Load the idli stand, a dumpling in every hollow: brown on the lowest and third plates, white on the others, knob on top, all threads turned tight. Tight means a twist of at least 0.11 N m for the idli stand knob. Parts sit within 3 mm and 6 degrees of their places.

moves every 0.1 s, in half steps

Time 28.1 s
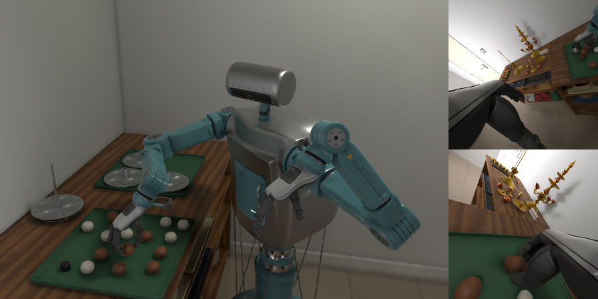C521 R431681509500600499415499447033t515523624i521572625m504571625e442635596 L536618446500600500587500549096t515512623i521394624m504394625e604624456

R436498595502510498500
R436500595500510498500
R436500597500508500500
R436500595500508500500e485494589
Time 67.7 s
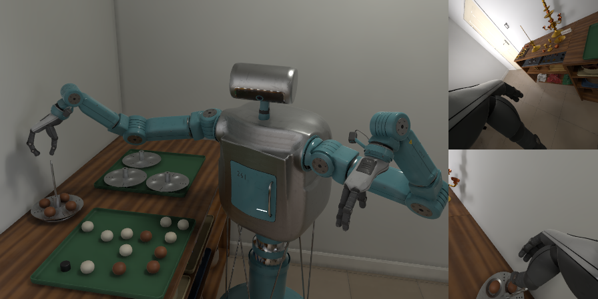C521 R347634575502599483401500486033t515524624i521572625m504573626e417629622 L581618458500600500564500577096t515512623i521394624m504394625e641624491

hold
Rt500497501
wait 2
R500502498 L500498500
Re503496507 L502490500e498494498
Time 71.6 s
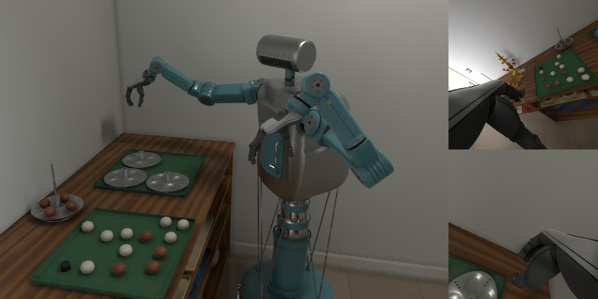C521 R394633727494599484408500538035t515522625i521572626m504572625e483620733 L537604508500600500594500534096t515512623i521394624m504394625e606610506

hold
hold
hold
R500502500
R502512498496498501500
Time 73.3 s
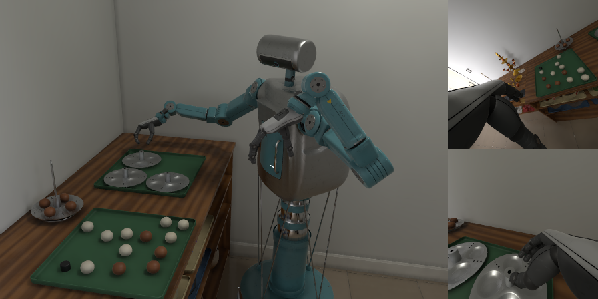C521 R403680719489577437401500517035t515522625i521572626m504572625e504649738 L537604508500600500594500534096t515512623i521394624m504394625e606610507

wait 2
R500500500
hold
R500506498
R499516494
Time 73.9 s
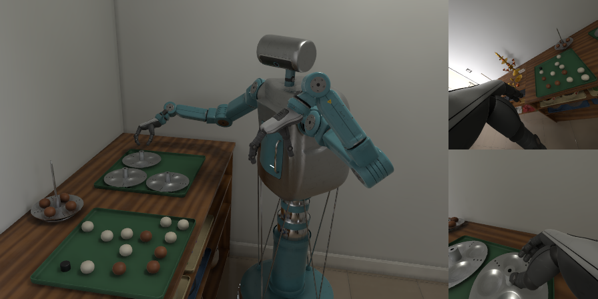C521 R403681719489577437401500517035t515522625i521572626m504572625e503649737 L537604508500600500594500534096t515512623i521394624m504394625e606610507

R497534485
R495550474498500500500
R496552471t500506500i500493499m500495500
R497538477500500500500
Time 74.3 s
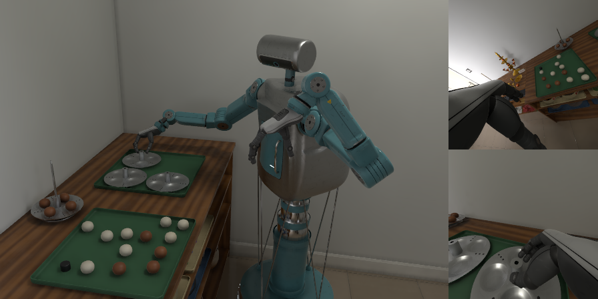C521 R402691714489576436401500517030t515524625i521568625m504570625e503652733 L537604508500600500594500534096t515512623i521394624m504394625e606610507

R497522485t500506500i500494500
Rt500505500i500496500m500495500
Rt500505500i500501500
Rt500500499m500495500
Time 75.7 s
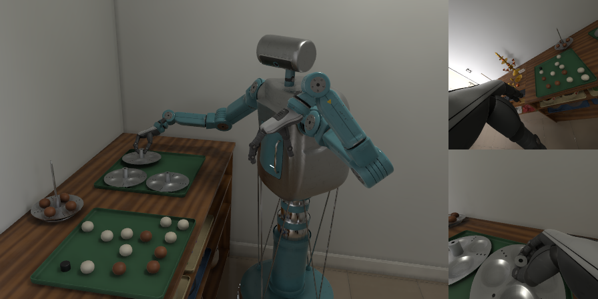C521 R402690713489577437401500517018t515531624i521563625m504564625e503652733 L537604508500600500594500534096t515512623i521394624m504394625e606610507

R503404486500510500500t502517494i499489496
R506396473502518498500t502519494i499487496m501494498
R511406459502528498500t502520493
R513424452502534498500m501493497
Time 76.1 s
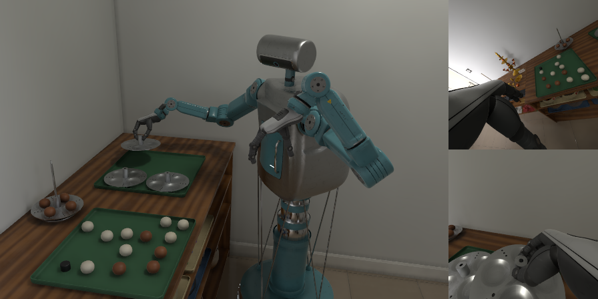C521 R403668708482578440404500529017t515531624i521563625m504564625e505649738 L537604508500600500594500534096t515512623i521394624m504394625e606610507

R512438447502536498500i500487495
R510444445502538498500
R512448445502538498500
R512450445502538498500
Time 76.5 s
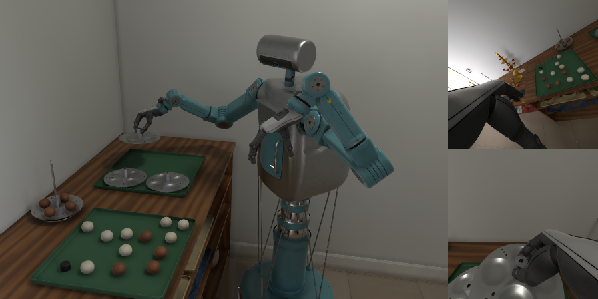C521 R404658698469579448414500551017t515531624i521562625m504564625e502651734 L537604508500600500594500534096t515512623i521394624m504394625e606610507

R512450447502538498500
R509452449502536498500
R507460457500528498500
R506472471500520498500
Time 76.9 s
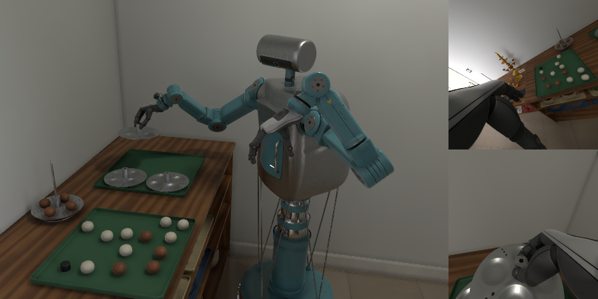C521 R406647687457581460432500573017t515531624i521562625m504564625e494651723 L537604508500600500594500534096t515512623i521394624m504394625e606610507

R503484484500512498500
R502494492
R500498498
hold
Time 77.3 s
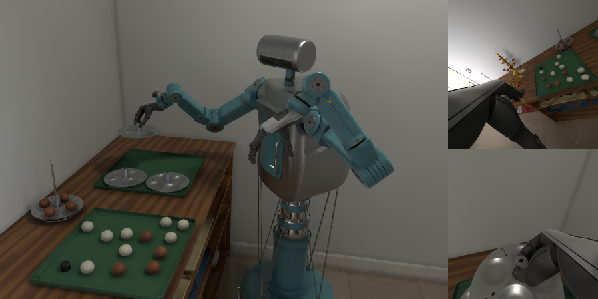C521 R407645685455581462436501577017t515531624i521562625m504564624e491650720 L537604508500600500594500534096t515512623i521394624m504394625e606610507

hold
B503501504
B511502516
B522504533
B532506549
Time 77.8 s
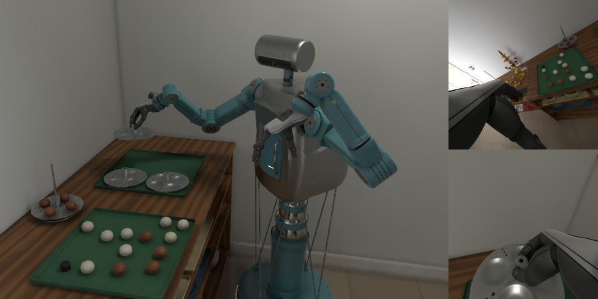C521 R403645678456581460433501575017t515531624i521562625m504564624e484650713 L539604506500600500593500537096t515512623i521394624m504394625e608610505

B539508560
B542508565
B542508564
B538508558
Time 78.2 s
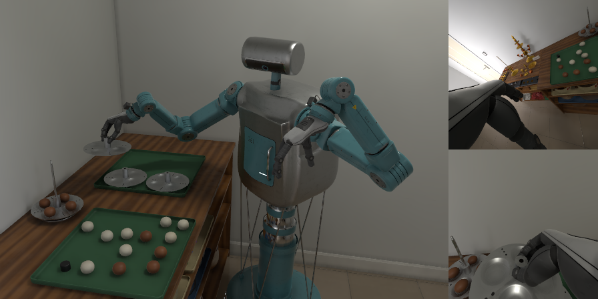C521 R383645629466581453420501559017t515531624i521562625m504564624e457650683 L551604488500600500583500555096t515512623i521394624m504394625e619610503

B531507548
B522504534
R503496505500500502500 B511502517
hold
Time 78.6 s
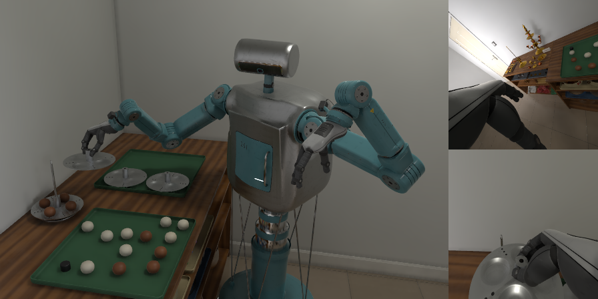C521 R377645601471581449414500550017t515531624i521562625m504564624e444650663 L559604479500600500577500564096t515512623i521394624m504394625e625610502

hold
R502498500
hold
hold
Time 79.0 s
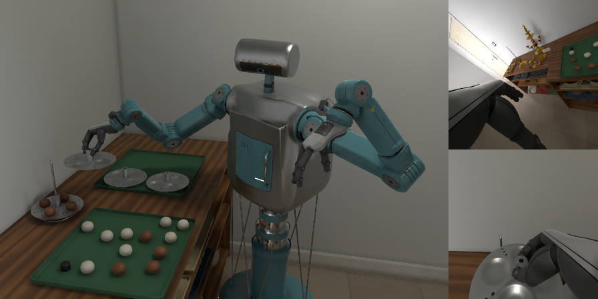C521 R377645602470581449414500551017t515531624i521562625m504564624e445650664 L559604480500600500577500564096t515512623i521394624m504394625e625610502

hold
R500482500
R494466499
R475448491
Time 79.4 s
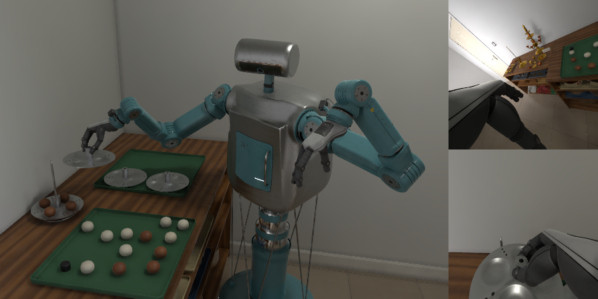C521 R377643602470581449414500550017t515531624i521562625m504564624e444649662 L559604480500600500577500564096t515512623i521394624m504394625e625610502

R451440481
R422458471
R404484463
R398502461
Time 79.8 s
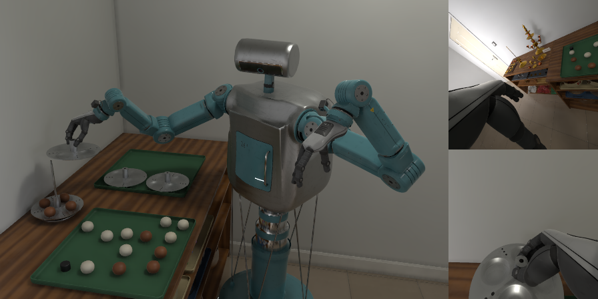C521 R362634596471581449414500550017t515531624i521562625m504564624e437639652 L559604480500600500577500564096t515512623i521394624m504394625e625610502

R404506463500498502500
R426504472
R452502483
R477502493
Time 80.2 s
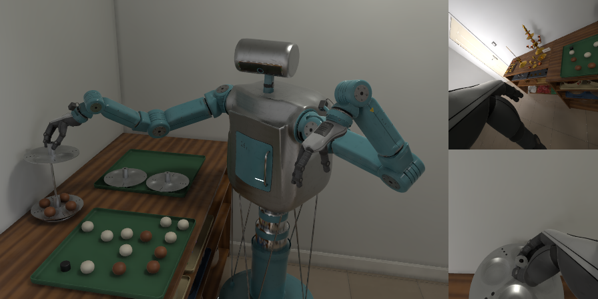C521 R346635590471581449413500550017t515531624i521562625m504564624e435629642 L559604480500600500577500564096t515512623i521394624m504394625e625610502

hold
hold
hold
hold
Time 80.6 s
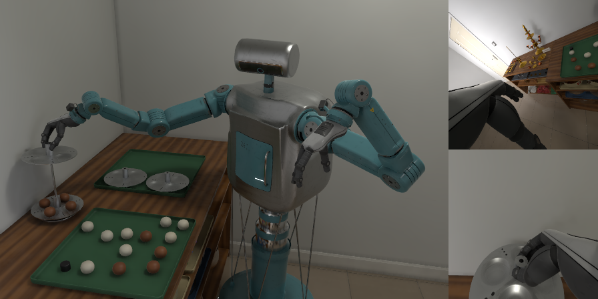C521 R345635590471581449413500550017t515531624i521562625m504564624e435628641 L559604480500600500577500564096t515512623i521394624m504394625e625610502

hold
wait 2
R500502502502496498500
R500508502502492498500
R498514500505488497500
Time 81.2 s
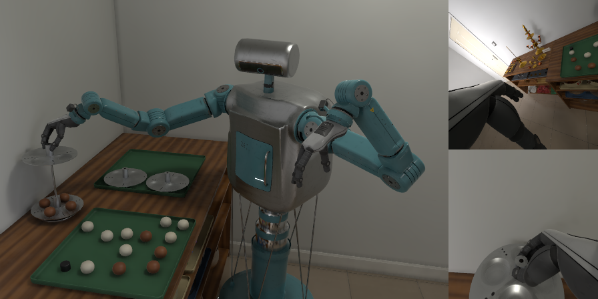C521 R345637590473582449411500546017t515531624i521562625m504564624e435628642 L559604480500600500577500564096t515512623i521394624m504394625e625610502

R498520498507486497500
R498522498505488497500
R500524500
R500520500
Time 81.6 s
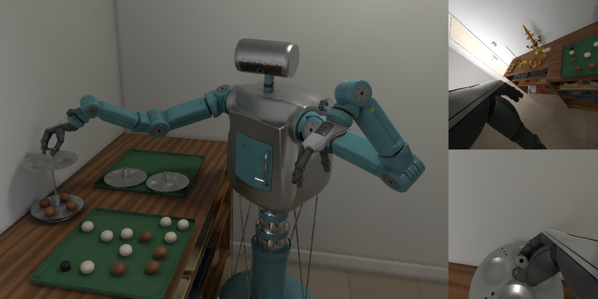C521 R345642590478584450409500540017t515531624i521562625m504564624e435629642 L559604480500600500577500564096t515512623i521394624m504394625e625610502

R500516500
hold
hold
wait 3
R502498498
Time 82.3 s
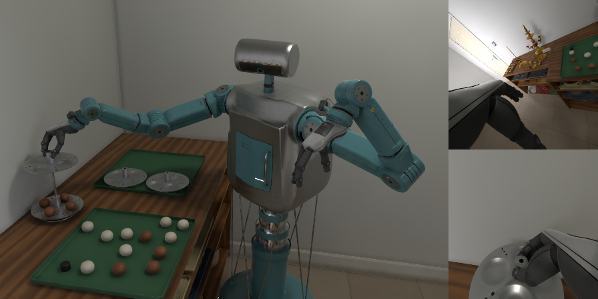C521 R345643590478584450409500541017t515531624i521562625m504564624e435630643 L559604480500600500577500564096t515512623i521394624m504394625e625610502

hold
hold
hold
R500512500
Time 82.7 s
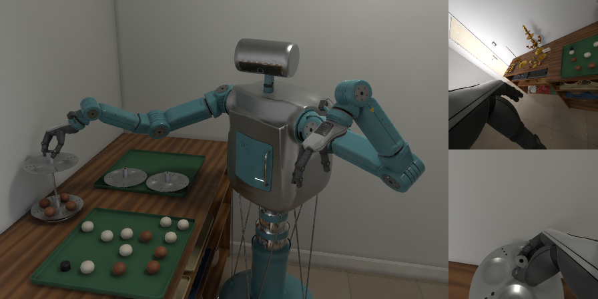C521 R345643590478584450409500541017t515531624i521562625m504564624e435630643 L559604480500600500577500564096t515512623i521394624m504394625e625610502

R500528500
R500552500
R500566500e508526510
R500574500e510528510
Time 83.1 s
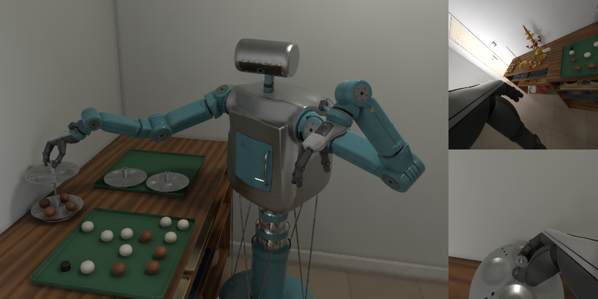C521 R345655589478584450409500540017t515531624i521562625m504564624e436634644 L559604480500600500577500564096t515512623i521394624m504394625e625610502

R500574502e511526506
R500574500
R500572500502500500500
R500566500
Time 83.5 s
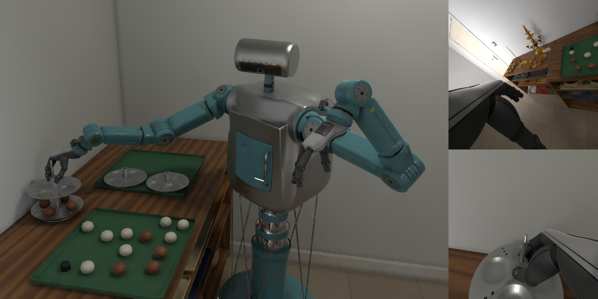C521 R345670589478584450409500540017t515531624i521562625m504564624e439639644 L559604480500600500577500564096t515512623i521394624m504394625e625610502

R500558500
R500540500
R500524500t502515495i499491497m500495498
R500510500t501505499i500497499m500498500
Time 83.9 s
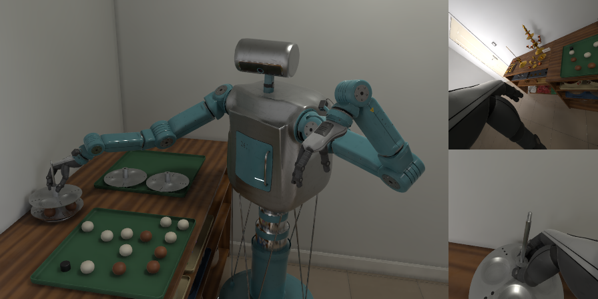C521 R345678589478584450409500540017t516531624i521562625m504564624e440641643 L559604480500600500577500564096t515512623i521394624m504394625e625610502

Rt500499500i500501500m500501500
Rt500499500i500501500
Rt500499500i500502500m500502500
Rt500498500i500502500m500503500
R502500502t500494500i500506500m500506500
R505494513t500489500i500510500m500509500
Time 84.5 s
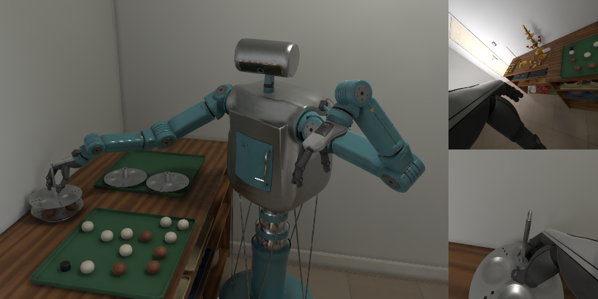C521 R345678589478584450409500540025t516527624i522566625m504568625e440642643 L559604480500600500577500564096t515512623i521394624m504394625e625610502

R514486528t500491500
R533474546500496500500
R554468555502492498500
R580478536509482498500e520530588
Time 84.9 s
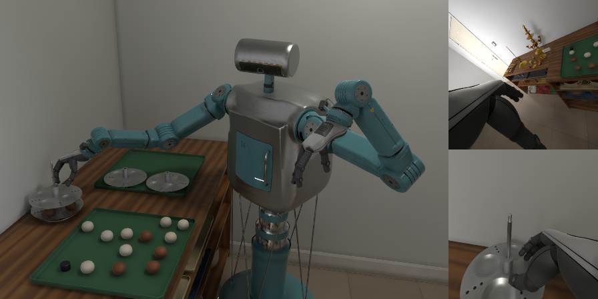C521 R351673598479584450408500538041t516519624i522575625m504575625e443648655 L559604480500600500577500564096t515512623i521394624m504394625e625610502

R601492508511472496500t500498500i500503500m500502500
R610506483513466495500
R608510473515466495500
R608514466515464495500
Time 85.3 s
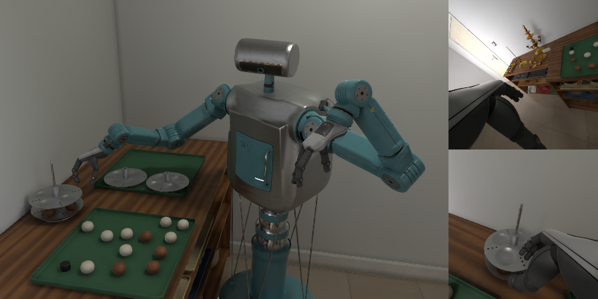C521 R373673597491589456402499518045t515517624i522577625m504577625e448653668 L559604480500600500577500564096t515512623i521394624m504394625e625610502

R608514466515464495500
R610514467515464497500
R610514465516466500500
R610516465516464500500e507508508
